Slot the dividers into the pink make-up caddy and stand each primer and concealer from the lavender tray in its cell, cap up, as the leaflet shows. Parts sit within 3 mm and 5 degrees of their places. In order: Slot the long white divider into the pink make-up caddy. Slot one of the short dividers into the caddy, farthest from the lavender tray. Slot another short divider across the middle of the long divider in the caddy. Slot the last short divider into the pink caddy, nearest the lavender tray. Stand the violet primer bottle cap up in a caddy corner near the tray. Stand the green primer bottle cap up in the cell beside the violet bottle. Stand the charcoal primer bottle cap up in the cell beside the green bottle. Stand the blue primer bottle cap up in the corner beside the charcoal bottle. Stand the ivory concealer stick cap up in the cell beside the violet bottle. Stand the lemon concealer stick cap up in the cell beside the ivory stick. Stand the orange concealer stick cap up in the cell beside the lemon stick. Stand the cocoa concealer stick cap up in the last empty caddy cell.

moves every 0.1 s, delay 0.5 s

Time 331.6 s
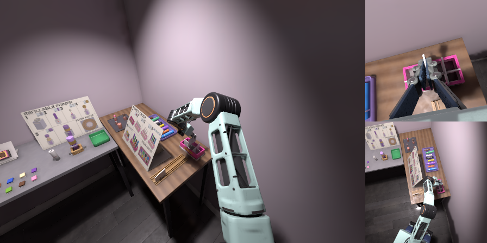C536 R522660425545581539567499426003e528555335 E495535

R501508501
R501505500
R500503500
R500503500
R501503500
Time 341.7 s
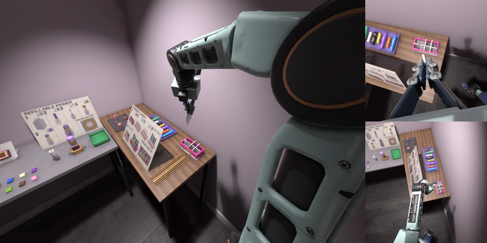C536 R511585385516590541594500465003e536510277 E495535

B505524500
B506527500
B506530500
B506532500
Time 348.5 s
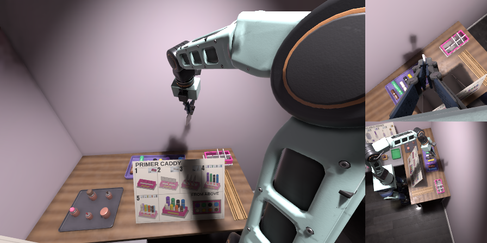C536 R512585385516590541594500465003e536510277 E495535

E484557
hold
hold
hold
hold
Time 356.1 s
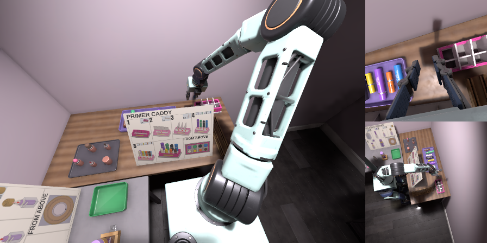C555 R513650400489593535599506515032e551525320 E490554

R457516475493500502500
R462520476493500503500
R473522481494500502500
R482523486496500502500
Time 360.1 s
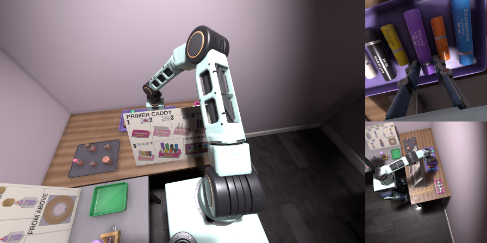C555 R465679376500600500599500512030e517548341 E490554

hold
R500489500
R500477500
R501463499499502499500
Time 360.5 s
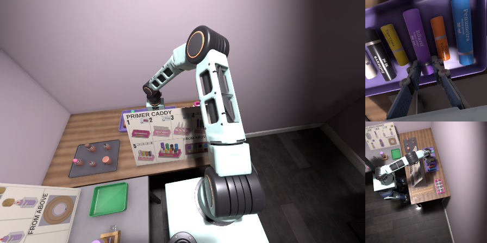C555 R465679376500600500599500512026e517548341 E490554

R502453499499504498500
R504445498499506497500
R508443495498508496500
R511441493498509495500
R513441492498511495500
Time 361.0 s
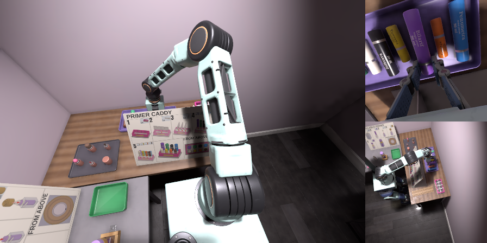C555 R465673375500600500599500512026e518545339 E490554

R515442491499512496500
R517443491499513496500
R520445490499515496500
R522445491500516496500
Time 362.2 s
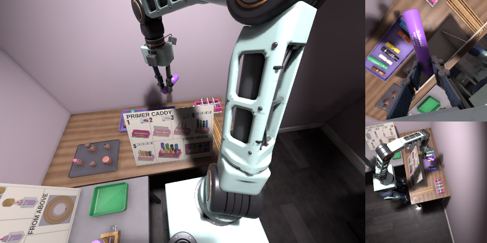C555 R486599366510599496588489455026e528510302 E490554

R531498522504524519500
R527505523504521522500
R524511523503519524500
R522515523503517526500
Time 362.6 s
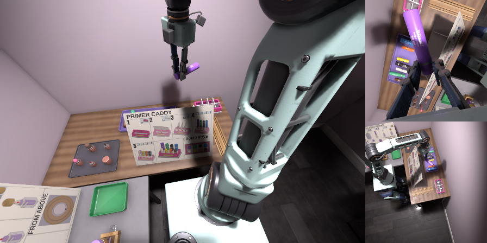C555 R501583367499600500563500422026e531504287 E490554

R520518523503514527500
R520521523503513528500
R518525523502512529500
R516528522501510529500
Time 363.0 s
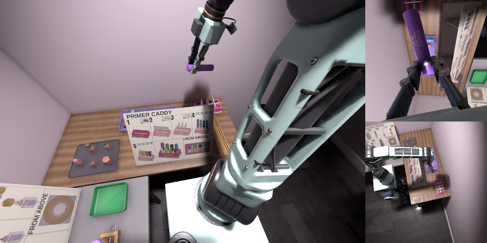C555 R514583377470595510529519406026e535503283 E490554

R514532522500508530500
R513536523500507531500
R513542524499506531500
R512546523498505529500
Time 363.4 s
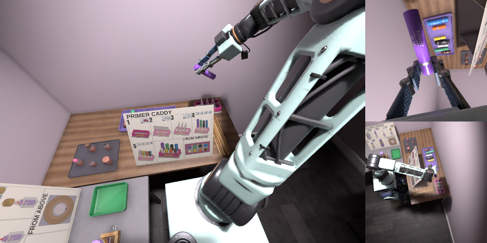C555 R522592387437574523498528404026e547507289 E490554

R509549520497504525500
R506548516496503520500
R503543511497502515500
R502536507498501510500
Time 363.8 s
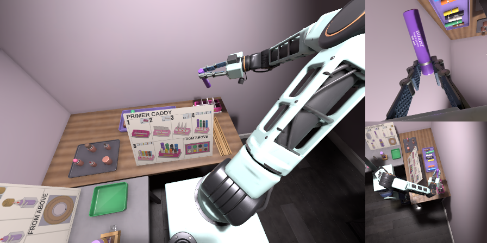C555 R529606397414539532475521406026e571523304 E490554

R501527503498501506500
R499519501
R499510500500500501500
hold
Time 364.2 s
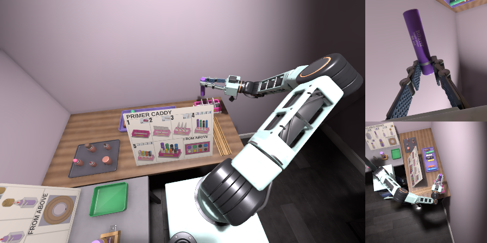C555 R532627405407508535465506406026e590556318 E490554

hold
hold
hold
R496505499500500499500
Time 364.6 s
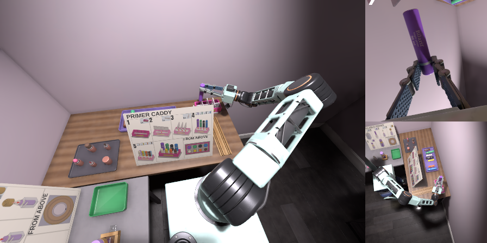C555 R533638406407502536464501407026e593572322 E490554

R493512498
R494518498
R499522499
R501523500
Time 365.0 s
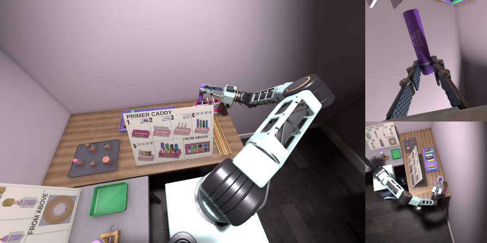C555 R533638406407501536464501407026e593573322 E490554

R501523501
R500523500
R500522500
R500516500
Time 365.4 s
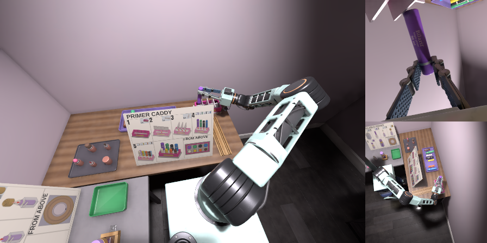C555 R531644405407502535465501407026e593575323 E490554

R500508500
hold
R500502500499500499500
hold
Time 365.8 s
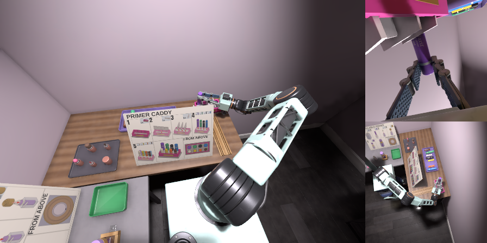C555 R531654406406502535465501406026e593585325 E490554

hold
R501502499500500500510
R501502499500500500506
hold
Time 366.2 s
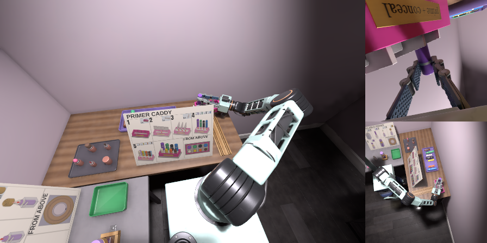C555 R531657406407501536465502407026e593588326 E490554

hold
hold
hold
R507493497
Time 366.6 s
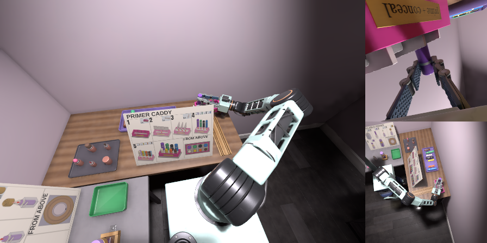C555 R531657406407502535465501407029e593588326 E490554

R514484495e503483495
R513471496
R503462501
R482464512500499499500
R462473521501499496500
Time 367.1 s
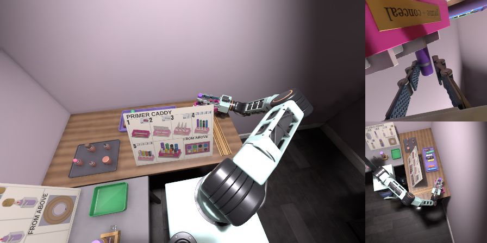C555 R531658406407502535465501407032e593588326 E490554

R450482522502497487500
R449487516504495478500
R452491510504493472500
R455495506503492470500
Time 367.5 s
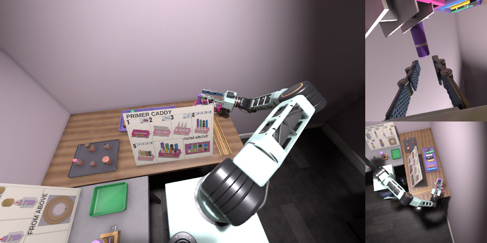C555 R535646404407502536464501407032e594577323 E490554

R454496501503491469500
R454498497502490469500
R455499492501490470500
R454499488500489470500
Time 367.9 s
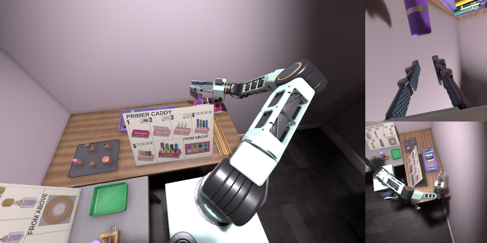C555 R516637413407519532470511405032e583562328 E490554

R454500480500487470500
R454501474500486471500
R457503468500484472500
R461504464500483473500
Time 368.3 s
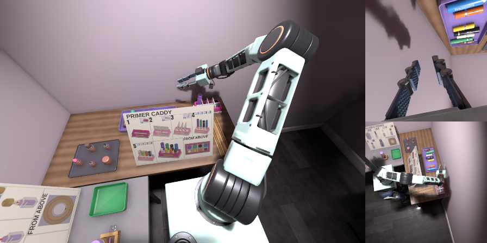C555 R497635414421558521492524403032e559541331 E490554

R465506459500480474500e441494482
R468509458501478476500
R469512460501476479500
R470514465500474482500
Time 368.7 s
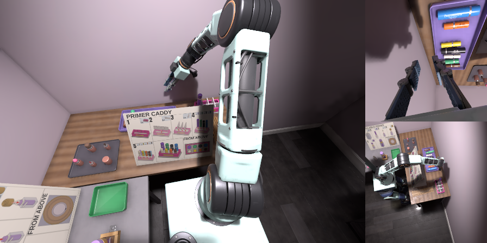C555 R477635406451587509521522405032e529528327 E490554

R466516475501472484500
R461517484502471487500
R460520488502470490500
R462521490504470492500
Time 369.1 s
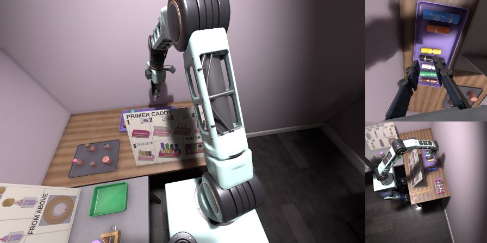C555 R461637390485599502554509416032e504526320 E490554

R465523490506470494500
R467524489508471495500
R471526491510472497500
R476526493511475498500
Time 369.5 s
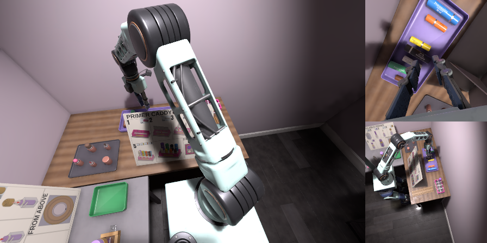C555 R446643379509600503584494446032e488532317 E490554

R483526494511479498500
R489524496510484499500
R494521498507489500500
R499517500504494501500
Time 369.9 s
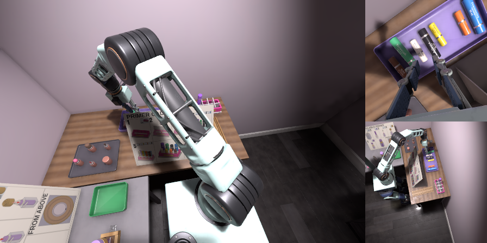C555 R430653375517597517598485488032e475540314 E490554

R501509501502498501500
hold
R500500500
hold
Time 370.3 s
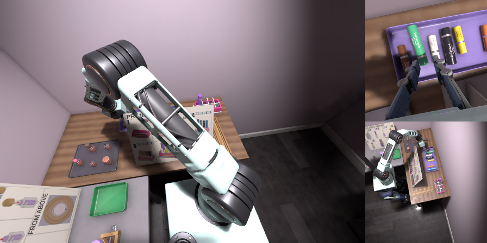C555 R422664373512593536597481517032e467543308 E490554

R500501502
R500506505
R500512507500501500500
R500517506
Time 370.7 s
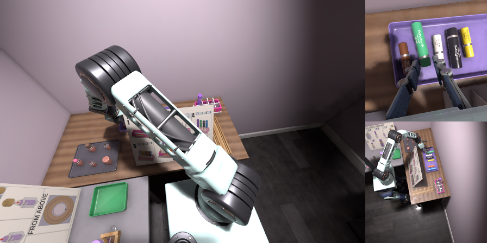C555 R421669373509591540596481522032e465545306 E490554

R500516504e492513500
R501511502e494508498
Re498502499
hold
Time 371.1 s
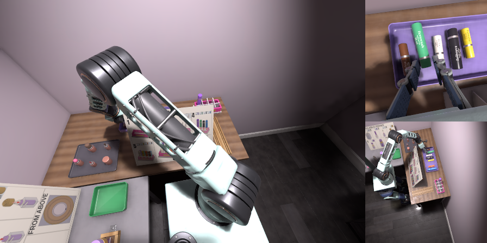C555 R421670374509591540596481522032e465546307 E490554

hold
hold
hold
hold
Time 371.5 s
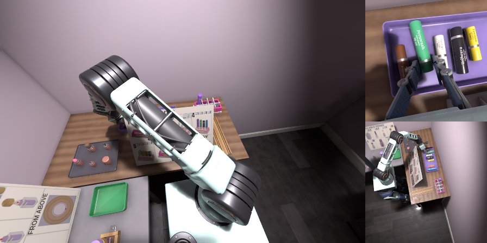C555 R421676376509591540596481521032e462551308 E490554

hold
hold
hold
hold
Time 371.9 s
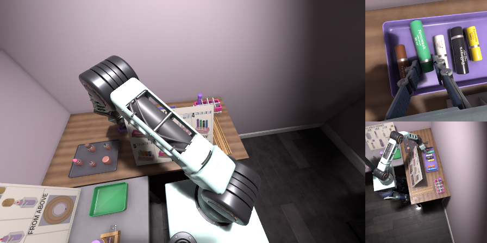C555 R421676376509591540596481521032e462551308 E490554

hold
hold
hold
hold
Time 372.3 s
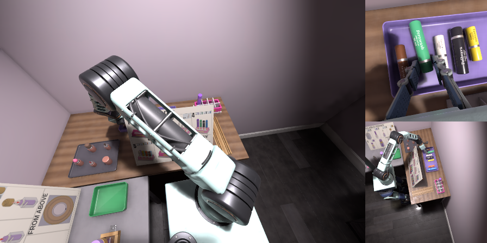C555 R421676376509591540596481521032e462551308 E490554

hold
R500500500500500500468
hold
hold
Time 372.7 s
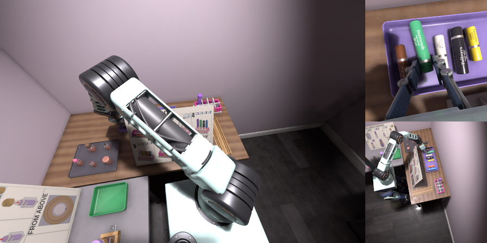C555 R421676376509591540596481521032e462551308 E490554

hold
hold
hold
hold
hold
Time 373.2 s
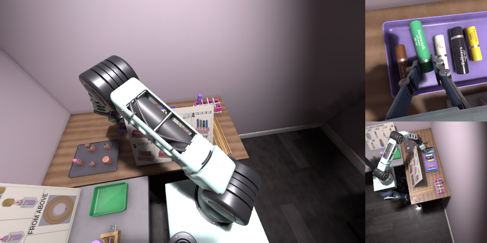C555 R421676376509591540596481521028e462551308 E490554

R500490500
R500477500
R502464501498503500500
R505455502496506500500
R511449505494510501500
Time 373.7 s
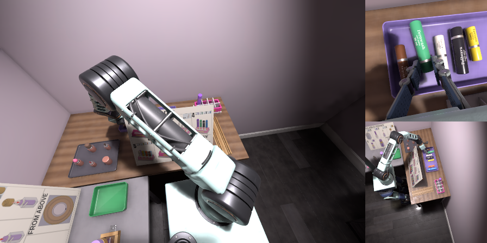C555 R421676376509591540596481521027e462551308 E490554

R518445508492513501500
R525446510491516502500
R529450511492517502500
R533453512492519502500
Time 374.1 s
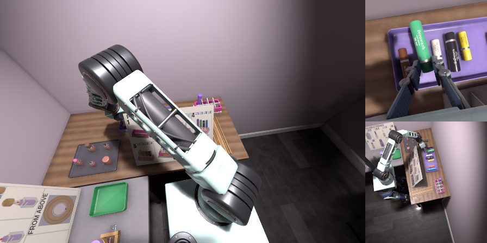C555 R422665376510592538597482518027e466545307 E490554

R537455513493520503500
R541458514494521504500
R544461514494521504500
R546465515495522504500
